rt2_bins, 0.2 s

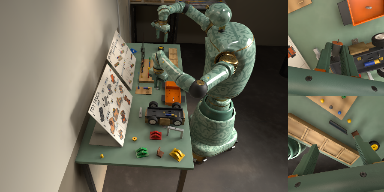R 483 -235 222, 1 0 -100, 73 -68 1, 71. L 491 278 155, 0 -1 -100, -84 54 -1, 19. Base. Camera 486 1338 1017, 6 -75 -66, -100 -8 0

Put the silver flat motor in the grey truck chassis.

0 128 128 128 128 128 128 91 133 170 125 127 128 172 255 128 128 128
